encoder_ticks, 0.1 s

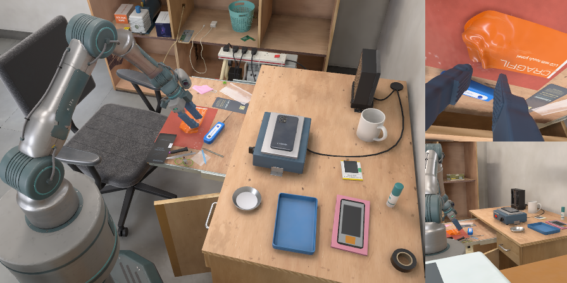R joints -29 48 99 -57 29 123, 633 221 49, 42 -23 -88, 66 74 12, 35. Torso joints 113. Camera 171 -849 1115, 30 62 -72, 87 -49 -6
1715,2596,3169,1396,2378,3444,35,113

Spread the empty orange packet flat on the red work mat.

1721,2619,3152,1391,2375,3437,35,113
